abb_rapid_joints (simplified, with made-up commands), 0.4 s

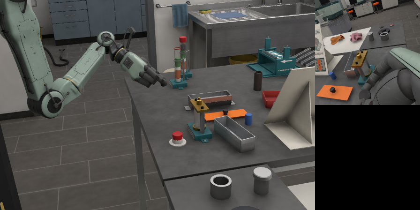R joints -13 1 119 -59 -101 129, 544 -111 158, 71 -34 -62, -48 -88 -7, 7, tips 19 36 148, 21 73 150, 8 53 78, -14 50 69. Torso joints 745. Base. Camera -282 -1165 647, 55 73 -41, 78 -62 -5
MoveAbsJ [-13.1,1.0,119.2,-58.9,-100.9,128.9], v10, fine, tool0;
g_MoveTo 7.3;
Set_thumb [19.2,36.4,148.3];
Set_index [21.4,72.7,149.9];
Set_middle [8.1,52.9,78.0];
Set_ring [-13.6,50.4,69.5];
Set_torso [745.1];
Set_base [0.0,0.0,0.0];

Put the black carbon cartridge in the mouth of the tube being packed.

MoveAbsJ [-28.7,-1.7,126.0,-64.3,-109.6,135.3], v300, fine, tool0;
g_MoveTo 0.0;
Set_thumb [24.7,76.7,130.5];
Set_index [29.2,32.8,129.0];
Set_middle [8.1,53.9,76.0];
Set_ring [-13.6,51.0,68.2];
